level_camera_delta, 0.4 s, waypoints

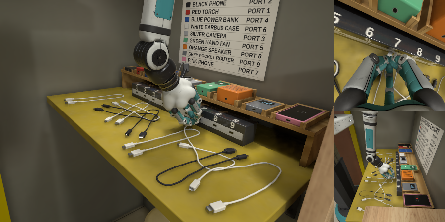R 94 257 675, 51 77 39, 22 32 -92, 9, tips 0 -11 146, 8 -2 145, 5 9 146, -8 13 148, -17 0 148. Base. Camera 300, 2 34 94, 100 -5 0

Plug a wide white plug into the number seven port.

R510498507502500498491t500502499i499500500m498496498r504492496l510498497 B500500500
